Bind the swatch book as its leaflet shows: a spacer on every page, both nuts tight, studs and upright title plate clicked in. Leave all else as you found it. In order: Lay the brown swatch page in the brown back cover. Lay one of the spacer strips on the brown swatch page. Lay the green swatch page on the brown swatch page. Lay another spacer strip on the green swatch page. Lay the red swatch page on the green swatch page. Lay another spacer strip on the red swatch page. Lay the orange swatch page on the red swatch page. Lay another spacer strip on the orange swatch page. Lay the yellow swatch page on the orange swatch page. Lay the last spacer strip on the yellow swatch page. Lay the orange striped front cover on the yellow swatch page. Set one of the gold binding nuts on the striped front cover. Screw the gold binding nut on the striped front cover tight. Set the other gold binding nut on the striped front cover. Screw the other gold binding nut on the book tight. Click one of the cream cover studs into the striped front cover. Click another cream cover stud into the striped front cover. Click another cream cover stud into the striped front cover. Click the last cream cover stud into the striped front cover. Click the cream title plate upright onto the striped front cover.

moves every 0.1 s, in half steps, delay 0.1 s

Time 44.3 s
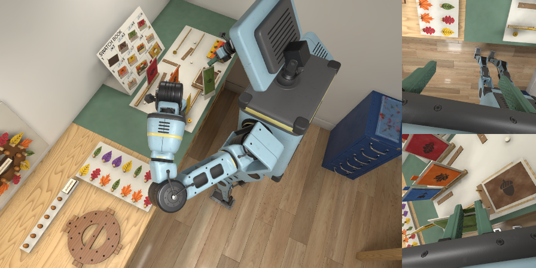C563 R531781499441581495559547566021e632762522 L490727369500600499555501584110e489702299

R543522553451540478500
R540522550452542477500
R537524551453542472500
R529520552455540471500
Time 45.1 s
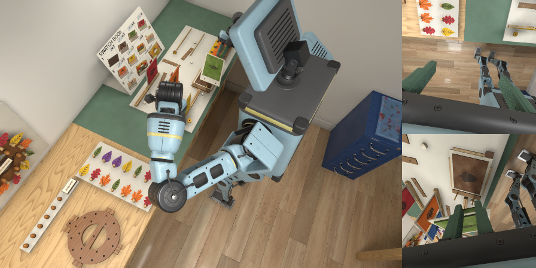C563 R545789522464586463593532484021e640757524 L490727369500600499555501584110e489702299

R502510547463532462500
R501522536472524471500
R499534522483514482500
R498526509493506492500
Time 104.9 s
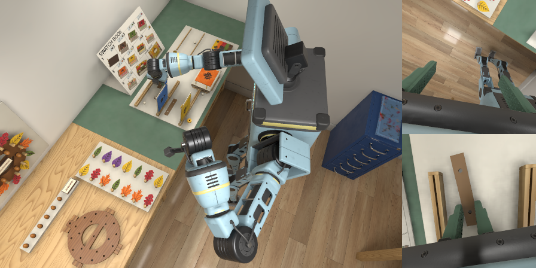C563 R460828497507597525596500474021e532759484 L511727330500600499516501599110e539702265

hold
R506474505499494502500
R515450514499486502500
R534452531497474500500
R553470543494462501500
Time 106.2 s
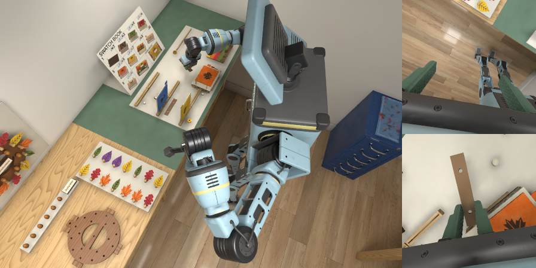C563 R504810516488598518578498562021e580758531 L511727330500600499516501599110e539702265

R616486462500448500500
R604492438499454504500
R585500427497462508500
R560514440497474508500
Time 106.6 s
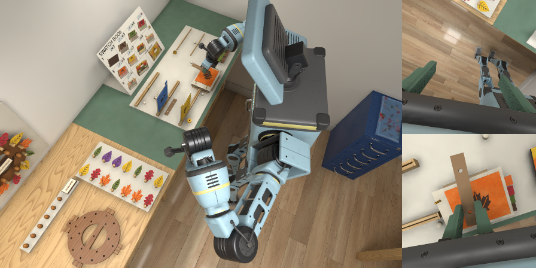C563 R530808504479597513548498588021e602738542 L511727330500600499516501599110e539702265

R533522463498484506500
R515516484
hold
R500502500498500499500
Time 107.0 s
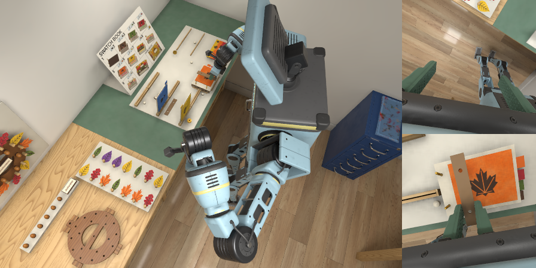C563 R534811500476596511541500591021e604737542 L511727330500600499516501599110e539702265

hold
hold
R486502485
R474506468502502501500
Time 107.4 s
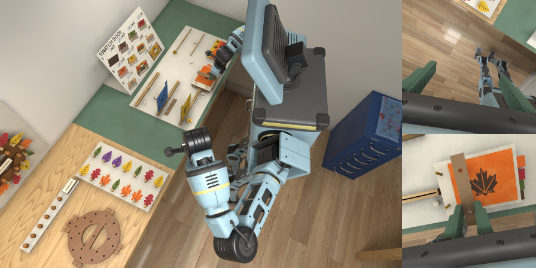C563 R534811499477597510541500591021e604737542 L511727330500600499516501599110e539702265

R470508460
R470508460502502501500
R476512469
R486516482
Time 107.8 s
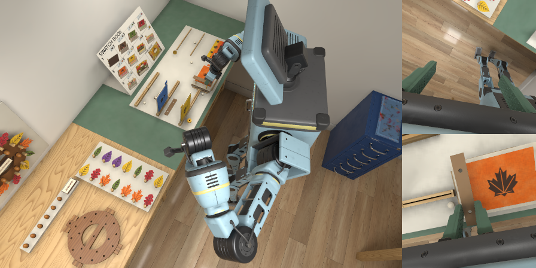C563 R528813491476596511542500591021e599750537 L511727330500600499516501599110e539702265

R493516492
R500514497
R500516500
R502520501
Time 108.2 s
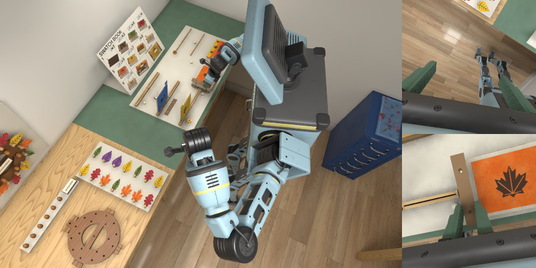C563 R527816489476596512542500591021e597755535 L511727330500600499516501599110e539702265

R500520500
R500516500
R498510499
hold
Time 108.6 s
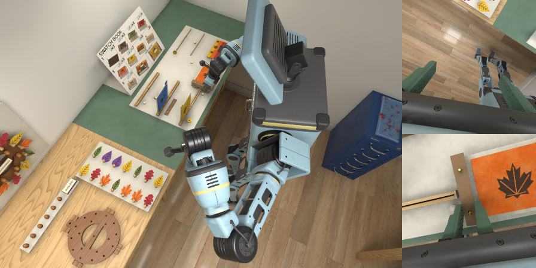C563 R527819489476596512542500591021e597757534 L511727330500600499516501599110e539702265

R501504498
R504504498
R504504501
R503504502
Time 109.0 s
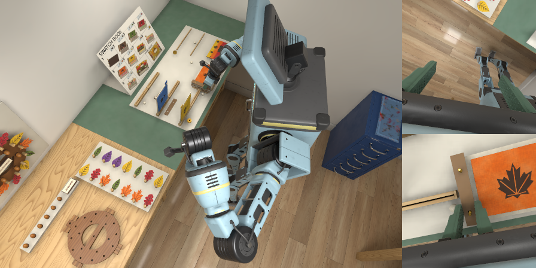C563 R527819489475596512542500591021e597757534 L511727330500600499516501599110e539702265

R500504503
R498506503
R499510502
R500514500
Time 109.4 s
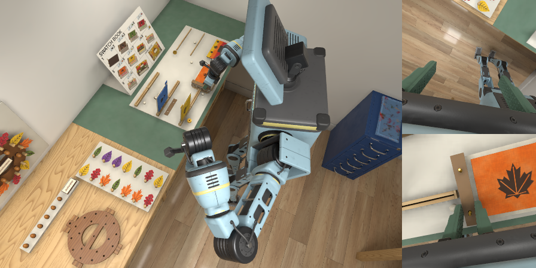C563 R527819489476596511542500591021e597757534 L511727330500600499516501599110e539702265

hold
hold
R500506500
R500498500
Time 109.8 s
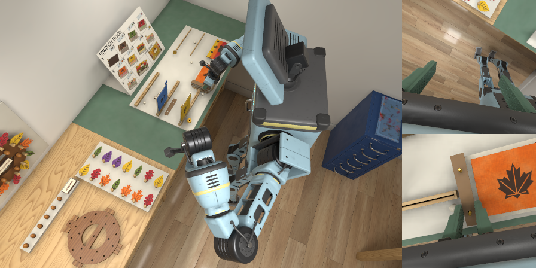C563 R527819489476596512542500591021e597757534 L511727330500600499516501599110e539702265

hold
R499500502
R498502499
R497502498
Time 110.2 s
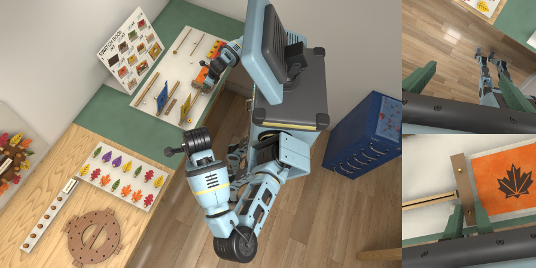C563 R527819489476596511542500591021e597757534 L511727330500600499516501599110e539702266

R500502497
R504502498
R503502502
R504502505
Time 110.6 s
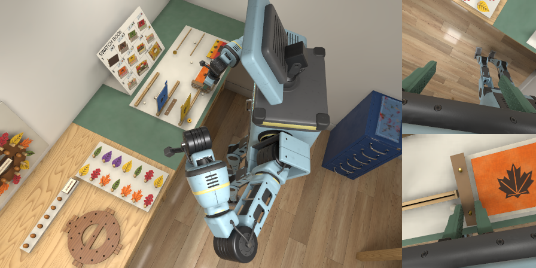C563 R527819489476596512542500591021e597757534 L511727330500600499516501599110e539702265

R498502506
R493500502
R496500499
R498502499
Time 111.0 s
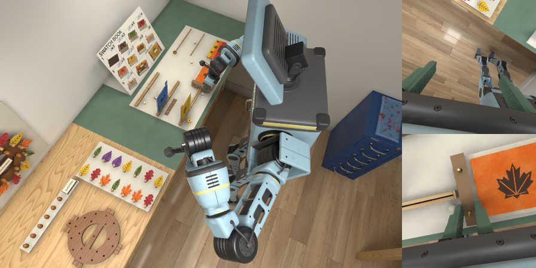C563 R527820490476597511542500591021e597757534 L511727330500600499516501599110e539702265

R498508499
R498512499
hold
R500504500
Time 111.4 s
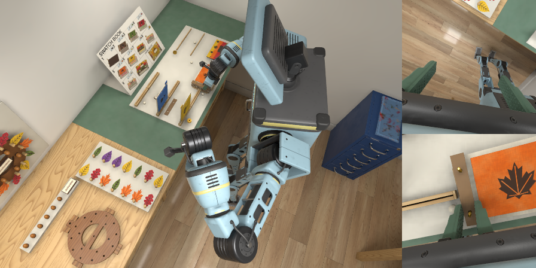C563 R527821489476596511542500591021e597757534 L511727330500600499516501599110e539702265

hold
hold
R500502500500500500510
R500502500500500500507
hold
